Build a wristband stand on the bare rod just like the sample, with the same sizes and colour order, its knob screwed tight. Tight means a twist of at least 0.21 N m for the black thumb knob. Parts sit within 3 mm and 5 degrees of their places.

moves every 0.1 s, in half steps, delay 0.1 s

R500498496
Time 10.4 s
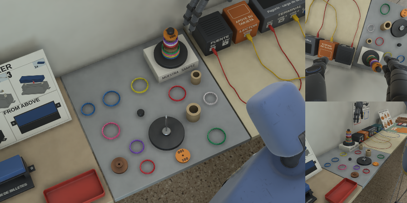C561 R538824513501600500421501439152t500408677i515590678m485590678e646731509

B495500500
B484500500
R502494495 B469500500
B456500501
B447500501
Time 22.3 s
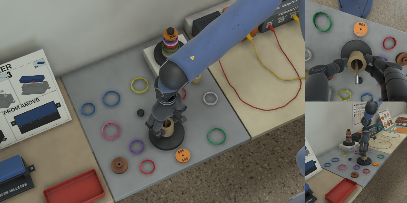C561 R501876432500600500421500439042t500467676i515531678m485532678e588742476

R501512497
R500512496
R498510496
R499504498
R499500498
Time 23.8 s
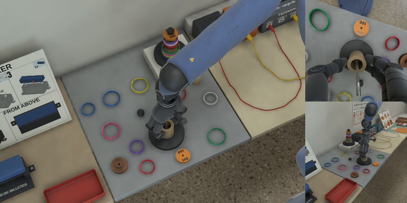C561 R501878432499600500422500438047t500464677i515534678m485535678e588744477

R484436508500486500500t500486500i500514500m500514500
R461456525500484500500i500512500m500511500
R438490541499484498500
R423516552501486497500e447518486
R418524555502486499500e440518482
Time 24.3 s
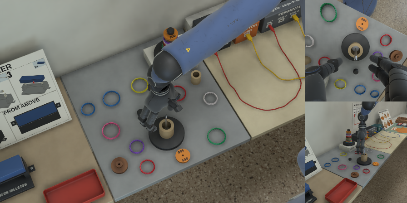C561 R493868437500600500430499429076t500450677i515548678m485549678e587739474

R417524553503484501500e441524484
R418524555501484502500e441530484
R418526555501484502500e437532479
R418526555503484501500
R416526556504484503500
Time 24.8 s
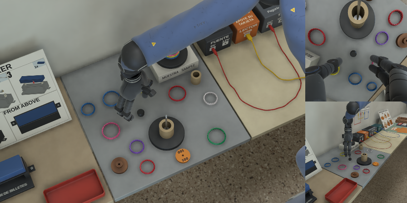C561 R471875453501600499441500420077t500449676i515549678m485549678e571744468

R418526555504486503500
R427528551503486501500e435540471
R438528541503486501500e441536470
R458528524502488504500e461532483
R480524509e478528495
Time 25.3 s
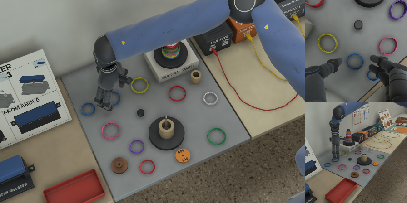C561 R451883467501600499452500412077t500449676i515549678m485549678e554753460

R495512503504498503500
R499502498503498501500
hold
hold
R501500497
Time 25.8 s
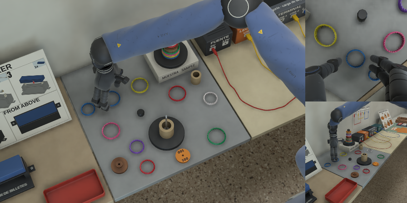C561 R449886469500600500456500410077t500449676i515549678m485549678e552756460

R502502499
R504506503498500501500
R503508501
R502510499
R501508497
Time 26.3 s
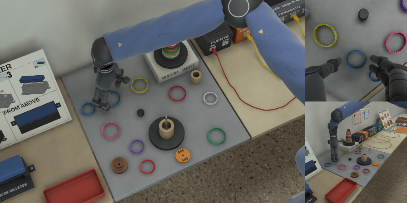C561 R449888469500600499456499410077t500449676i515549678m485549678e553757461

R501508497
R499508498
R499510498
R499508498
R501508497
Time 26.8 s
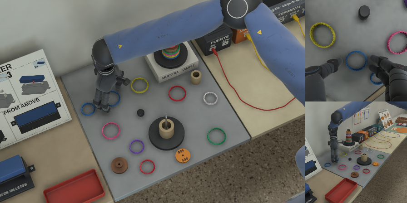C561 R449891469500600499456499410077t500449676i515549678m485549678e552759461

R501508497
R501496497
R501496497
hold
hold
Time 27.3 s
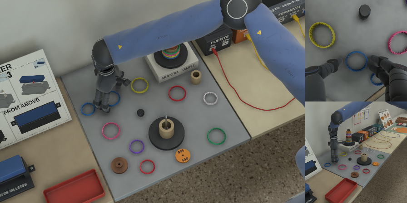C561 R449891469500600500456500410078t500449676i515549678m485549678e552759461

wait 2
R500500496t500508500i500492500m500492500
R501502497t500512500i500488500m500488500
Rt500512500i500488500m500488500
R498502496t500512500i500489500m500489500
Rt500502500i500501500m500499500
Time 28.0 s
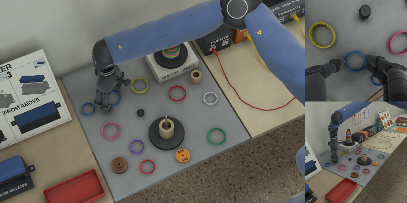C561 R450891469500600500456500410061t500456677i515539678m485540678e552759461

Ri500502500
Rt500502499
Rt500505499i500498499m500497499
Ri500497500
hold
hold
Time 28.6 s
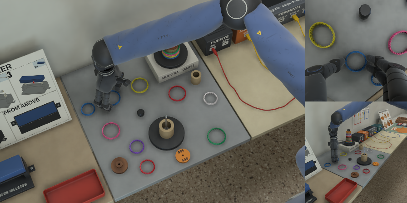C561 R449891469500600500455500410059t500457676i515538678m485539678e552760461

R500500496
R500486496500502500500
R500466496500506500500
R501432497500508500500
R501406497498510501500
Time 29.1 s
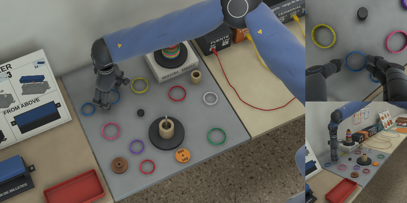C561 R449887469500600500453500412058t500458676i515538678m485539678e552758461

R505392493500512500500e516446483
R512392488500512500500e517442481
R523394478499510498500e526442485
R536402469499510498500e537444493
R553418459499512498500
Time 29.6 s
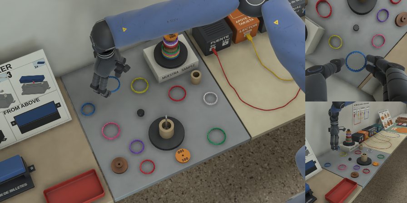C561 R453860466499600500444499417058t500458676i515538678m485539678e560742458

R566432448499512498500
R579450442499512498500
R584468435499512498500e566470522
R588484434499512498500e564478523
R587494432499512498500e560488524
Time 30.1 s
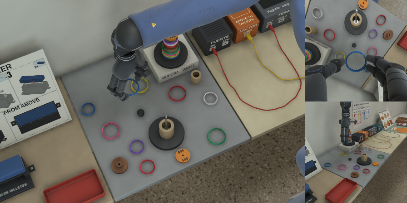C561 R472846452499600500435500424057t500458676i515538678m485539678e578730463

R588498434498512496500e557496526
R588502434498510496500e554498525
R586508434498510496500e550502525
R578520441499512498500e539510526
R553550457497512499500e513530527
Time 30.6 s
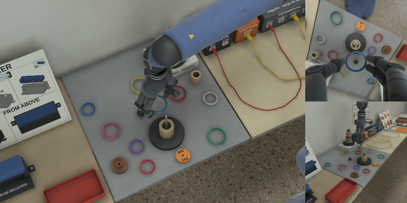C561 R495847436499600501428500431057t500458676i515538678m485539678e594727469

R526584476496512497500e488550530
R508598489498512496500e470562530
R500590496499510498500e471558527
R500564496500506500500e481544520
R503538496e491528513
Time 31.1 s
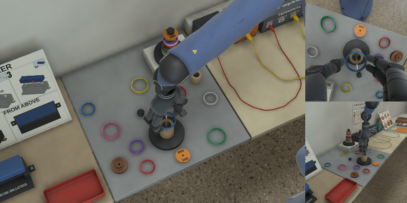C561 R500868432501600500421500438057t500458676i515538678m485539678e591737475

R503516496
hold
hold
hold
R499498498497500504500
R498500496495500504500
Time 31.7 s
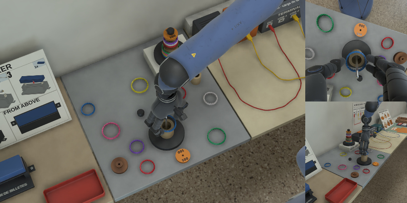C561 R501871432500600500421500439057t500458676i515538678m485539678e590741476

R500502496495500504500
R498502496
R499506498
R499512498
R499520498
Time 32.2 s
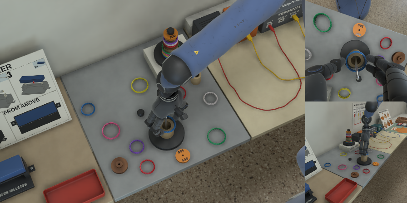C561 R501873432498600497421496439057t500458676i515538678m485539678e592743479

R499526498
R501538497
R501544497e483528506
R498538496
R498524496
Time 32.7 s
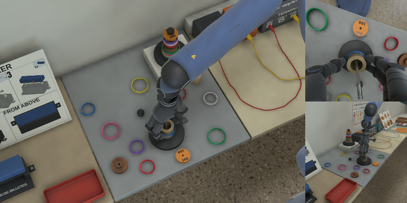C561 R501882432498600497421497439058t500458676i515538678m485539678e589749480

R501512497
hold
hold
hold
Rt500502500m500497500
R499500498t500501500i500499500m500499500
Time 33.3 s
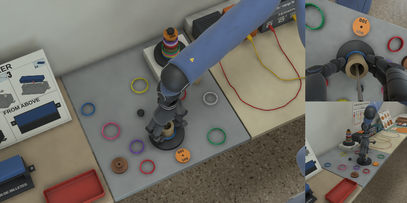C561 R501885432498600497421496439059t500458676i515538678m485540678e588751481

R499498498t500499500i500501500m500501500
R498494496t500498500i500502500m500502500
R500482496502496499500t500497500i500504500m500504500
R501466497502492499500t500496500i500505500m500505500
R501436497502486499500t500490500i500513500m500510500e518460487
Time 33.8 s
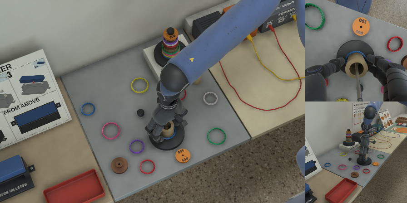C561 R501884432498600498422497438063t500455677i515540678m485542678e588750481

R497416499502482499500t500492500m500509500e522446481
R491420513501480497500e517452481
R481444534501480497500e512468488
R469482559499480498500e500494496
R459512577500480500500e487512502
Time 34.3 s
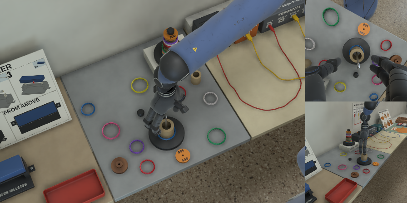C561 R499867435499600498432498426083t500447677i515552678m485552678e593738476

R456528588502482499500e478522504
R456528588504482500500e472524502
R456530588504480500500e470526501
R456530588503480501500e466526499
R456528588503480501500e465526497
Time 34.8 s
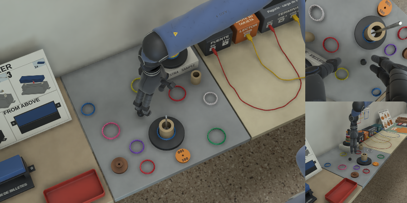C561 R488873458500600498447499415083t500446677i515552678m485552678e587743476

R456530585504480500500e463528496
R460532579505482502500e461530497
R466532567504482503500
R479528543504486503500
R492524520503492501500e486536509
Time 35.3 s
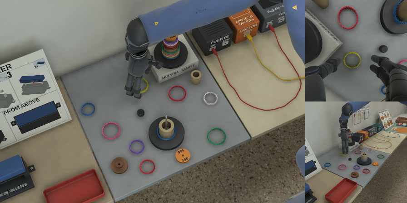C561 R477882480500600499463499407083t500446677i515552678m485552678e578749475

R497512504
R499504498
hold
hold
R500512496t500504500i500496500m500496500
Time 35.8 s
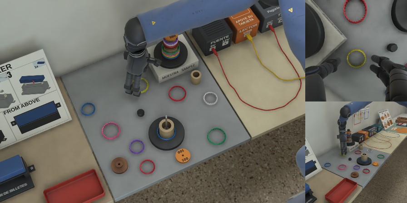C561 R476885483500600500466500406083t500446677i515552678m485552678e577753476

R501526497t500512500i500488500m500488500
R501532497t500512500m500488500
R501526497t500512500i500488500m500488500
R501512497t500503500i500498500m500499500
R501502497t500502500i500499500m500499500
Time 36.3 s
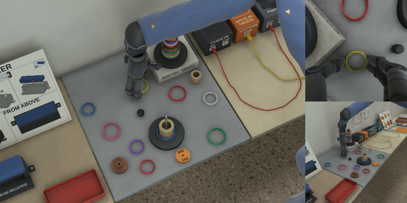C561 R476891483500600500466500406060t500458677i515541678m485541678e576757477

R501504497498500501500
Rt500503499i500498499m500496499
Rm500496500
hold
hold
hold
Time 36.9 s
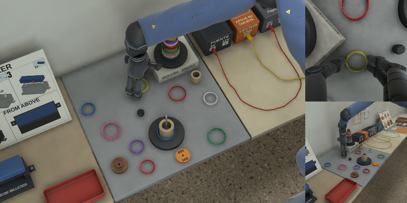C561 R476891483500600500466500406059t500459676i515540678m485540678e576757478

hold
R500500496
R500484496500502500500
R501464497500506500500
R501428497500512500500
R502402495500514500500e513452485
R504386489500516500500e515442480
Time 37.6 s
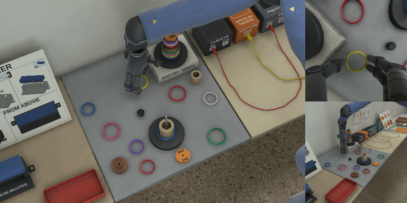C561 R476882483499600500461499408058t500459676i515540677m485540678e578754477

R508384480499516498500e516442479
R515392466499516498500e522448481
R521402450499516498500e525452483
R531418430499516498500e532458487
R539436415499516498500e534464493
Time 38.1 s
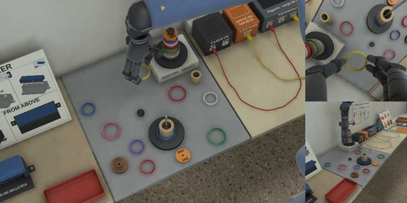C561 R480854475499600500447499415058t500459676i515540677m485540678e586737472

R545458403499516498500e532476498
R547474398499516498500e526486503
R547488395499516498500e522494505
R547496395499516498500e516498506
R547506395497514499500e512502506
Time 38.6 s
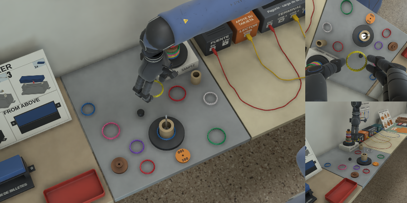C561 R492846449499600501435500424058t500459676i515540677m485540678e596730471

R545516403496514497500e503508507
R533548429496516497500e488530517
R516580459497516499500e476552525
R506596484497516499500e472562529
R502592495499516498500e473562526
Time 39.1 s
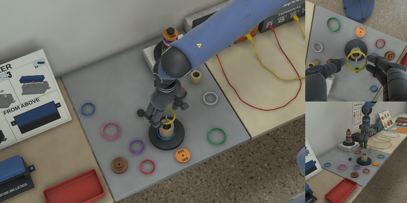C561 R500858432500600500425500434058t500459676i515540677m485540678e595734474

R500568496500510500500e478548519
R500542496
R500516496
R503504496
R501498497500502500500
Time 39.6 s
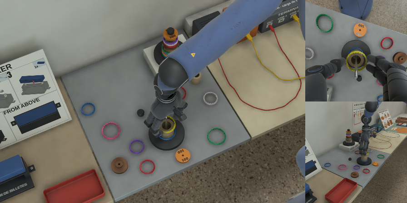C561 R500871431500600500421500438058t500459676i515540677m485540678e590744478

hold
R499498498500500500500
hold
R501498497500500504500
R502500499500500509500
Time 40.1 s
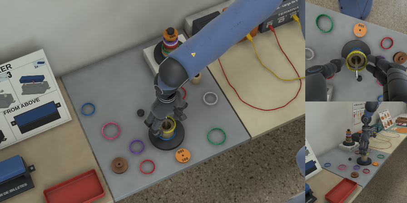C561 R501872432500600500421500439058t500459676i515540677m485540678e590744478

R503502501502500508500
R500502500
R498506496
R498512496
R501518497
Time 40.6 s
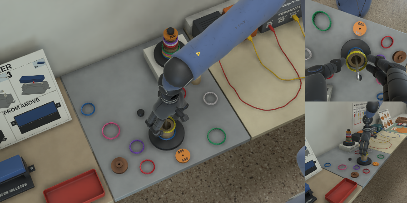C561 R501873432496600501421497439058t500459676i515540677m485540678e593745480

R501522497
R499532498
R498542496e489528510
R499536498e490524507
R499522498e496516506
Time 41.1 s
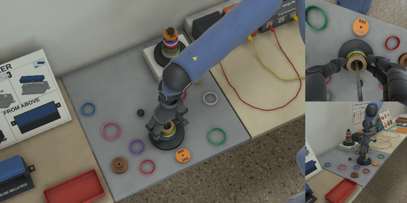C561 R501882432496600500421497439058t500459676i515540677m485540678e590750481

R501510497
hold
hold
hold
Rt500502500m500498499
Rt500501500i500499500m500499500
